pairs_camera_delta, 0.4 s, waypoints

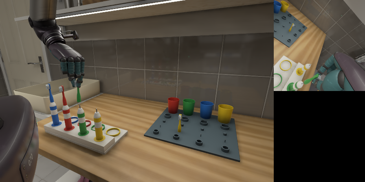R -203 -26 522, 4 97 22, 85 8 -51, 0, tips 15 36 124, 16 54 126, 6 45 63, -10 43 56, -22 42 51. Base. Camera 351, -3 -96 -29

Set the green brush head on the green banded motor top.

position x=+1 y=+7 z=+3 rotation rx=-0.1 ry=-0.1 rz=+0.1 grip=+1 thumb thumb_x=+1 thumb_y=+7 thumb_z=-2 index index_x=+1 index_y=-8 index_z=-3 middle middle_x=+0 middle_y=+0 middle_z=+0 ring ring_x=+0 ring_y=+0 ring_z=+0 little little_x=+0 little_y=+0 little_z=+0 | base forward=+0 left=+0 turn_left=+0.0
